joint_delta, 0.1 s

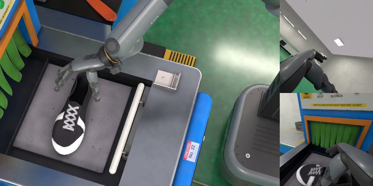R joints 9 125 -63 93 -144 14 -23, 358 -751 939, 55 -6 -83, 1 -100 8, 96, tips 17 -13 122, 29 106 123, 6 107 125, -18 107 121. L joints 7 54 -12 117 -127 -10 -101, 551 113 1164, 37 -91 15, -82 -40 -40, 96, tips 17 13 122, 29 -106 124, 6 -107 125, -18 -107 121. Torso joints 652. Camera 862 -441 2185, -40 -10 -91, -29 96 3

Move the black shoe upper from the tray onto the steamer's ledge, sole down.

R522433486467440526527498t500505501i499495501m500495500r500495500
